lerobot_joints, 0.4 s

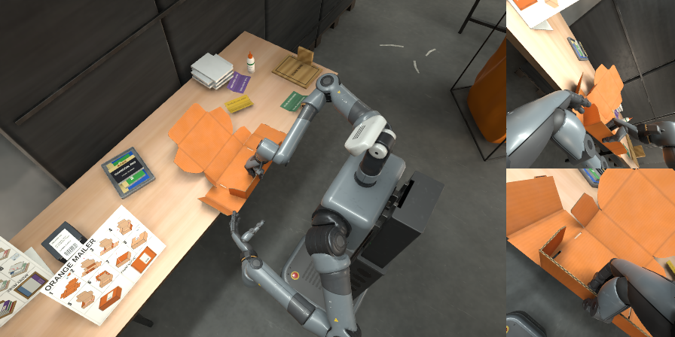R joints 78 47 -89 123 60 -74 93, 453 5 930, -34 -3 -94, 94 8 -34, 0, tips 17 38 122, 24 53 123, 6 54 122, -13 52 120. L joints -49 40 17 139 120 -38 28, 357 214 1000, 18 -98 4, -94 -16 31, 96, tips 17 15 121, 29 -110 122, 6 -108 124, -18 -109 120. Torso joints 688. Base. Camera 10 598 2237, 32 -40 -86, -82 -57 -4
{"right_j1.pos": 77.9, "right_j2.pos": 47.3, "right_j3.pos": -89.1, "right_j4.pos": 122.6, "right_j5.pos": 60.1, "right_j6.pos": -74.1, "right_j7.pos": 92.5, "right_grip.pos": 0, "right_thumb_x.pos": 16.7, "right_thumb_y.pos": 37.9, "right_thumb_z.pos": 122.3, "right_index_x.pos": 24.0, "right_index_y.pos": 52.9, "right_index_z.pos": 123.4, "right_middle_x.pos": 5.6, "right_middle_y.pos": 53.5, "right_middle_z.pos": 121.9, "right_ring_x.pos": -13.1, "right_ring_y.pos": 52.4, "right_ring_z.pos": 119.9, "left_j1.pos": -48.5, "left_j2.pos": 40.0, "left_j3.pos": 16.8, "left_j4.pos": 139.3, "left_j5.pos": 119.8, "left_j6.pos": -37.6, "left_j7.pos": 28.2, "left_grip.pos": 100, "left_thumb_x.pos": 17.4, "left_thumb_y.pos": 14.9, "left_thumb_z.pos": 120.9, "left_index_x.pos": 29.5, "left_index_y.pos": -109.8, "left_index_z.pos": 121.8, "left_middle_x.pos": 5.6, "left_middle_y.pos": -108.4, "left_middle_z.pos": 124.1, "left_ring_x.pos": -18.2, "left_ring_y.pos": -109.2, "left_ring_z.pos": 120.1, "t1.pos": 688.3, "forward.pos": 0.0, "left.pos": 0.0, "turn_left.pos": 0.0}

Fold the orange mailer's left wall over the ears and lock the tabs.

{"right_j1.pos": 78.0, "right_j2.pos": 47.2, "right_j3.pos": -89.0, "right_j4.pos": 122.3, "right_j5.pos": 60.6, "right_j6.pos": -74.2, "right_j7.pos": 92.2, "right_grip.pos": 0, "right_thumb_x.pos": 19.7, "right_thumb_y.pos": 59.7, "right_thumb_z.pos": 112.3, "right_index_x.pos": 23.0, "right_index_y.pos": 41.8, "right_index_z.pos": 118.3, "right_middle_x.pos": 5.6, "right_middle_y.pos": 46.4, "right_middle_z.pos": 117.8, "right_ring_x.pos": -13.1, "right_ring_y.pos": 50.6, "right_ring_z.pos": 119.0, "left_j1.pos": -41.4, "left_j2.pos": 34.3, "left_j3.pos": 5.4, "left_j4.pos": 125.7, "left_j5.pos": 118.7, "left_j6.pos": -40.3, "left_j7.pos": 15.7, "left_grip.pos": 100, "left_thumb_x.pos": 17.0, "left_thumb_y.pos": 7.0, "left_thumb_z.pos": 123.2, "left_index_x.pos": 28.9, "left_index_y.pos": -102.2, "left_index_z.pos": 125.0, "left_middle_x.pos": 5.6, "left_middle_y.pos": -104.6, "left_middle_z.pos": 124.7, "left_ring_x.pos": -18.3, "left_ring_y.pos": -107.5, "left_ring_z.pos": 121.1, "t1.pos": 687.7, "forward.pos": 0.0, "left.pos": 0.0, "turn_left.pos": 0.0}
